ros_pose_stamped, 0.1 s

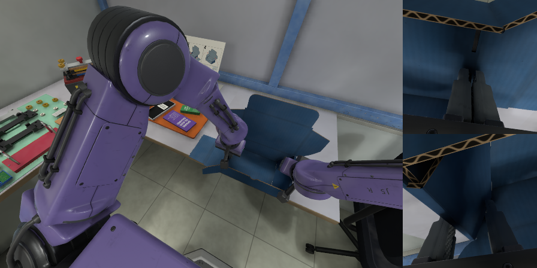R 533 -102 57, 64 6 -76, 2 100 10, 38. L 509 113 25, 27 0 -96, 1 100 0, 7. Base. Camera 116 35 575, 59 31 -75, 46 -89 0
right_pose: {position: {x: 0.5327, y: -0.1024, z: 0.0566}, orientation: {x: 0.027, y: 0.938, z: 0.041, w: 0.342}}
right_gripper: {position: 0.0382}
left_pose: {position: {x: 0.5087, y: 0.1134, z: 0.0250}, orientation: {x: 0.005, y: 0.991, z: 0.002, w: 0.137}}
left_gripper: {position: 0.0066}
base: {forward: 0.0000, left: 0.0000, turn_left: 0.000}

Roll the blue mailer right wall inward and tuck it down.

right_pose: {position: {x: 0.5347, y: -0.1016, z: 0.0375}, orientation: {x: -0.011, y: 0.939, z: -0.064, w: 0.338}}
right_gripper: {position: 0.0092}
left_pose: {position: {x: 0.5086, y: 0.1146, z: 0.0155}, orientation: {x: 0.005, y: 0.992, z: 0.000, w: 0.129}}
left_gripper: {position: 0.0055}
base: {forward: 0.0002, left: 0.0000, turn_left: 0.000}
